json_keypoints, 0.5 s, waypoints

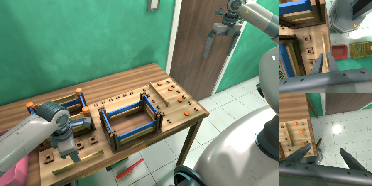R 506 -499 264, 0 0 -100, -37 -93 0, 128. L 449 351 81, 0 0 -100, -100 9 0, 22. Camera 61 303 713, 62 -40 -68, -54 -84 1
{"right": {"points": [506.6, -498.6, 384.4, 533.4, -429.7, 264.4, 479.2, -567.4, 264.4]}, "left": {"points": [449.6, 351.5, 201.0, 428.3, 353.1, 81.0, 470.2, 349.3, 80.9]}}

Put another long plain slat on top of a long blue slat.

{"right": {"points": [506.5, -498.7, 384.5, 533.3, -429.7, 264.5, 479.1, -567.4, 264.5]}, "left": {"points": [450.8, 349.8, 154.2, 429.6, 351.5, 34.3, 471.5, 347.7, 34.2]}}
